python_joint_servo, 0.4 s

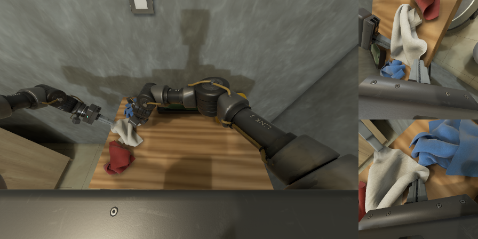R joints 78 -19 -102 62 -49 -17 106, 514 244 20, 25 43 -87, 86 -51 0, 2. L joints 85 57 -120 73 -39 53 -56, 503 388 26, -8 -74 -67, -13 67 -73, 2. Torso joints 716. Base. Head 0 55. Camera 122 1 601, 57 0 -82, 0 -100 0
right.servo_j([1.353, -0.339, -1.778, 1.079, -0.850, -0.290, 1.853])
right.gripper.move(0.002)
left.servo_j([1.481, 0.986, -2.099, 1.274, -0.687, 0.924, -0.976])
left.gripper.move(0.002)
torso.move(0.716)
base.move(0.000, 0.000, 0.000)
head.move(0.001, 0.961)

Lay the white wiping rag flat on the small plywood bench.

right.servo_j([1.466, -0.218, -1.679, 1.297, -0.960, -0.195, 1.870])
right.gripper.move(0.003)
left.servo_j([1.668, 0.996, -2.153, 1.391, -0.832, 0.926, -1.025])
left.gripper.move(0.003)
torso.move(0.719)
